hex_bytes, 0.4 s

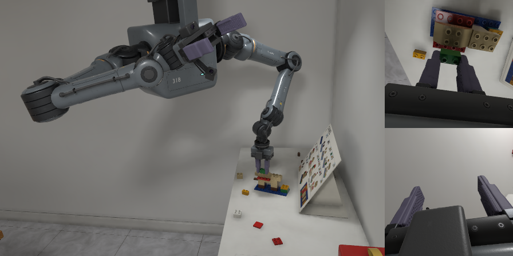R 58 40 656, 56 -23 -80, -71 36 -60, 94. L 266 729 1343, 0 100 -1, 85 0 -52, 30. Base. Camera 848, -3 34 94, 100 10 0

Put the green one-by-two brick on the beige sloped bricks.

8008008008008008000008017FF8E2800800800FC1800800800
